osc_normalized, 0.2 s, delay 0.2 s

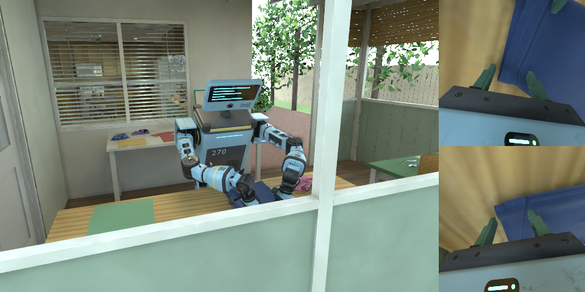R 607 -60 829, -7 26 -96, -100 -1 7, 66. L 615 73 831, -7 -26 -96, -100 -1 7, 66. Base. Camera 1739 -650 1547, -90 33 -26, 35 94 -2

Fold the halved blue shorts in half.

[0.002, -0.001, -0.031, 0.000, 0.000, 0.000, -0.19, 0.002, 0.001, -0.033, 0.000, 0.000, 0.000, -0.20, 0.000, 0.000, 0.000]
